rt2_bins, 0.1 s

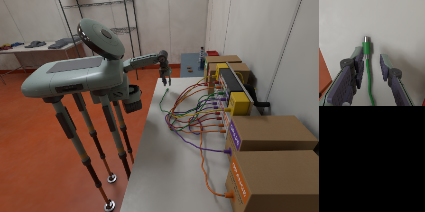R 521 271 82, 13 20 -97, 84 -54 0, 28. Base. Camera 302 -917 682, 9 82 -56, 98 -16 -8

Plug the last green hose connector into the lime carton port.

0 128 129 128 128 128 128 196 128 128 128
